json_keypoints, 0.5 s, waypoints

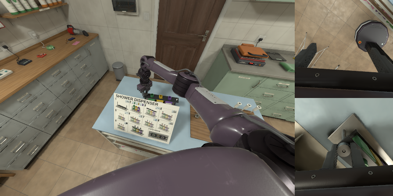R 625 -158 141, 0 0 -100, 39 -92 0, 25. L 326 485 456, 0 0 -100, 0 -100 0, 110. Base. Head -17 52. Camera 128 -20 750, 59 -19 -79, -30 -95 0
{"right": {"points": [624.5, -157.4, 261.1, 615.8, -137.0, 141.0, 633.3, -178.3, 141.1]}, "left": {"points": [326.0, 485.6, 576.5, 325.7, 420.4, 456.6, 325.8, 550.4, 456.3]}, "base": [0.0, 0.0, 0.000], "head": [-0.304, 0.906]}

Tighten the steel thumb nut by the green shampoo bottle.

{"right": {"points": [624.5, -156.7, 260.7, 623.6, -147.4, 140.7, 626.5, -167.4, 140.8]}, "left": {"points": [325.8, 485.3, 576.7, 325.6, 420.1, 456.7, 325.7, 550.1, 456.6]}, "base": [0.0, -0.1, 0.001], "head": [-0.301, 0.906]}
